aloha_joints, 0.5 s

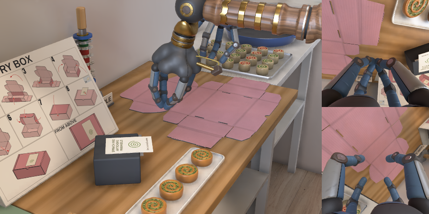R joints 20 22 -15 72 30 -86 -4, 737 -228 128, 16 40 -90, 99 -6 14, 90, tips 0 -55 179, 54 0 179, 0 54 179, -54 0 179. L joints -32 22 34 75 -11 -79 -45, 744 145 107, 24 -1 -97, -69 70 -18, 1, tips 0 9 179, 12 -1 179, 0 -12 179, -12 -1 180. Torso joints 624. Base. Camera 324 1217 647, 34 -83 -43, -93 -37 -1
[-0.567, 0.377, 0.587, 1.314, -0.199, -1.384, -0.780, 0.00, 0.000, 0.009, 0.179, 0.012, -0.001, 0.179, 0.000, -0.012, 0.179, -0.012, -0.001, 0.180, 0.341, 0.387, -0.262, 1.251, 0.528, -1.500, -0.063, 0.46, 0.000, -0.055, 0.179, 0.054, 0.000, 0.179, 0.000, 0.054, 0.179, -0.054, 0.000, 0.179, 0.624, 0.000, 0.000, 0.000]

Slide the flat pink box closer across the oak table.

[-0.569, 0.377, 0.585, 1.314, -0.201, -1.384, -0.777, 0.00, 0.000, 0.006, 0.177, 0.006, -0.002, 0.176, 0.000, -0.005, 0.176, -0.006, -0.003, 0.177, 0.344, 0.387, -0.260, 1.249, 0.529, -1.501, -0.066, 0.46, 0.000, -0.055, 0.179, 0.055, 0.000, 0.179, 0.000, 0.055, 0.179, -0.055, 0.000, 0.179, 0.624, 0.003, 0.059, -0.140]
